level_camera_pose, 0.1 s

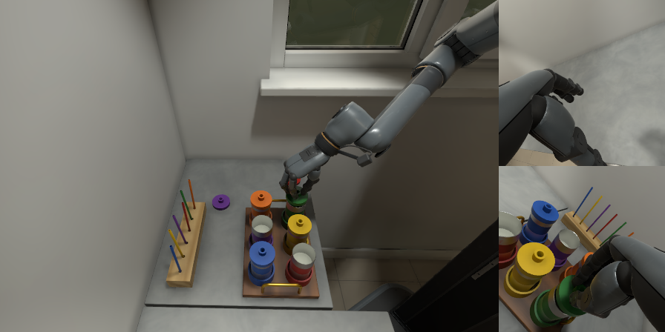R 127 519 450, -1 100 0, -97 -1 -24, 9, tips 17 33 124, 24 56 125, 6 60 124, -14 42 56. L 282 383 -30, 0 100 0, 87 0 49, 96, tips 17 13 122, 29 -106 123, 6 -107 125, -18 -107 121. Base. Camera 686, 0 69 73, 100 1 0
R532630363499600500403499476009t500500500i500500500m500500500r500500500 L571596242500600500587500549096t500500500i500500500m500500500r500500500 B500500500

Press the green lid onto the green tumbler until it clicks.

R532630362498600497403498476000t501509498i500494498m500497499
